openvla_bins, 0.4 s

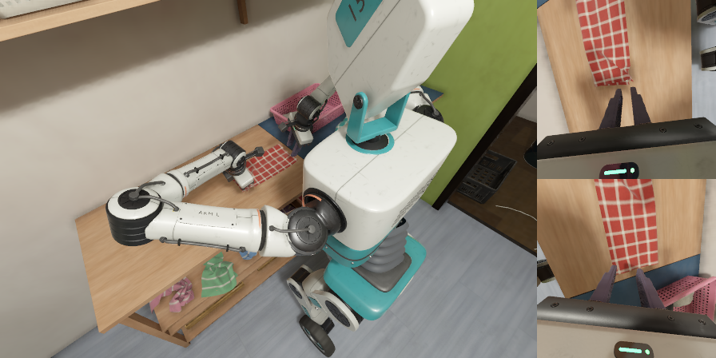R 100 -128 1017, -12 40 91, -30 -89 35, 42. L -104 15 910, -1 32 95, 60 76 -25, 18. Base. Camera 773, -9 -66 -75

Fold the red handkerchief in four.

117 132 125 116 160 164 105 122 127 113 127 140 120 45 128 128 128
